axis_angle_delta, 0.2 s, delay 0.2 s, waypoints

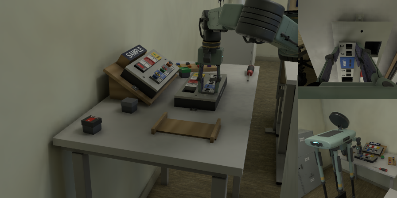R 511 -42 64, 1 0 -100, 99 -14 1, 44. Base. Camera 495 1167 464, 18 -92 -35, -98 -19 -1

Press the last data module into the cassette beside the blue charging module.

position: 0.0 -0.1 0.1; rotation: 0.24 0.50 -0.84 0.8; gripper: 5.4
base: -0.1 0.0 0.0
